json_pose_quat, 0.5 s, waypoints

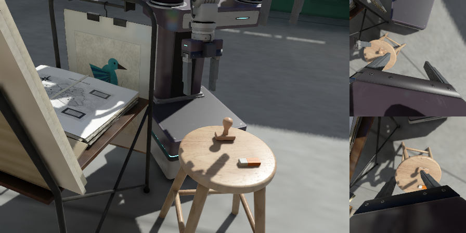R 430 -233 607, 19 -3 -98, -9 99 -5, 80. L 400 36 788, 1 0 -100, 0 100 0, 110. Camera 1147 -694 1035, -75 40 -53, 43 90 8
{"right": {"position": [0.430, -0.233, 0.607], "rotation": [0.096, -0.048, 0.994, -0.021], "gripper": 0.080}, "left": {"position": [0.400, 0.036, 0.788], "rotation": [0.003, 0.000, 1.000, 0.000], "gripper": 0.110}}

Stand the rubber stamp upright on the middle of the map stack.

{"right": {"position": [0.479, -0.155, 0.556], "rotation": [0.140, -0.037, 0.989, 0.006]}, "left": {"position": [0.400, 0.037, 0.789]}}
